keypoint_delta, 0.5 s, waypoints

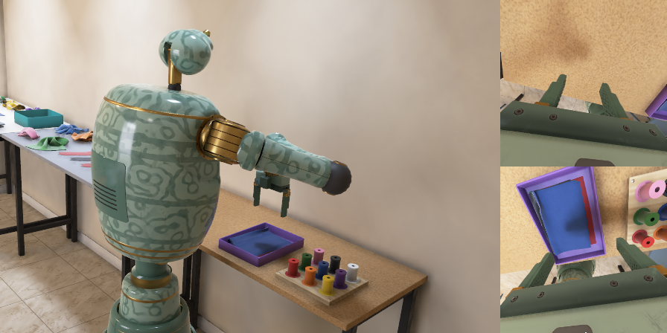R 113 603 1606, 0 100 1, 73 0 -69, 110. L -193 597 1959, 1 100 0, 76 -1 -65, 60. Base. Camera 754, 2 28 96, 100 -8 0

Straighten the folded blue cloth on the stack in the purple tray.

done
